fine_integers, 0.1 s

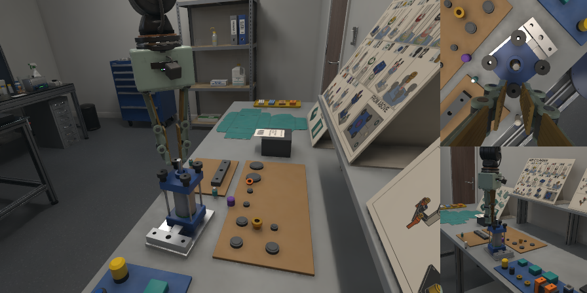R 631 187 986, 0 0 -100, -96 -26 0, 24. Camera 707 -368 1248, 6 91 -42, 99 -9 -5
63070,18734,98627,24961,-19052,-18,2372

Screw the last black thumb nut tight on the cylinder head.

63052,18709,98654,21072,-23284,-21,1424
